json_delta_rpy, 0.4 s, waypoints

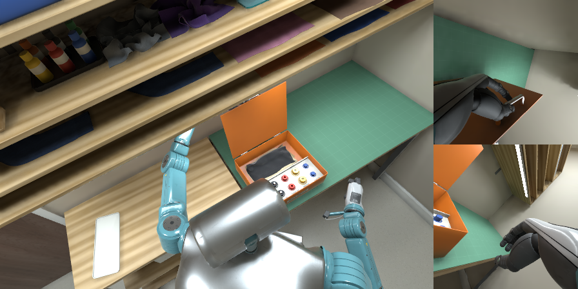R 448 -330 152, 57 -10 -82, 80 -15 58, 21, tips 15 29 124, 21 65 126, 4 65 125. L 673 134 378, 11 -96 25, -40 18 90, 0, tips 18 -43 123, 23 -64 125, 5 -40 120. Base. Camera -43 -52 1178, 49 27 -83, 26 -95 -16

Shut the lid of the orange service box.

{"right": {"position": {"x": -0.1, "y": -0.6, "z": -0.1}, "grip": 0.23, "thumb": {"thumb_x": 0.1, "thumb_y": 0.1, "thumb_z": 0.0}, "index": {"index_x": -0.2, "index_y": -0.7, "index_z": 0.5}, "middle": {"middle_x": 0.0, "middle_y": 0.5, "middle_z": -0.1}}, "left": {"position": {"x": -31.7, "y": -31.2, "z": 6.8}, "rotation": {"roll": 1.9, "pitch": -3.6, "yaw": -0.5}, "thumb": {"thumb_x": 2.0, "thumb_y": -30.8, "thumb_z": -17.3}, "index": {"index_x": -3.3, "index_y": 24.7, "index_z": -10.4}, "middle": {"middle_x": 0.0, "middle_y": 1.1, "middle_z": -0.7}}, "base": {"forward": -0.1, "left": -0.1, "turn_left": 0.0}}
